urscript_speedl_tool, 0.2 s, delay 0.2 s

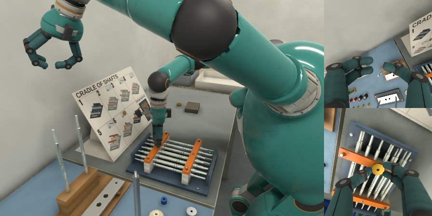R -11 466 681, -1 100 1, -6 -1 100, 23, tips 0 -22 146, 12 19 147, -12 18 147. L -282 144 532, -51 86 10, 71 35 61, 19, tips 0 18 129, 12 -17 131, -12 -17 130. Base. Camera 554, 0 43 90, 100 -1 0

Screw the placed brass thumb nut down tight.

speedl(in_tool([0.001, 0.001, -0.001, 0.01, -0.01, -2.21]), a=5) # right
rq_move(184) # right
set_thumb([0.000, -0.015, -0.001]) # right
set_index([0.000, 0.011, 0.000]) # right
set_middle([0.000, 0.013, 0.000]) # right
speedl(in_tool([0.000, 0.000, 0.000, 0.00, 0.00, 0.00]), a=5) # left
rq_move(217) # left
set_thumb([0.000, 0.000, 0.000]) # left
set_index([0.000, 0.000, 0.000]) # left
set_middle([0.000, 0.000, 0.000]) # left
set_base([0.000, 0.000, 0.00])
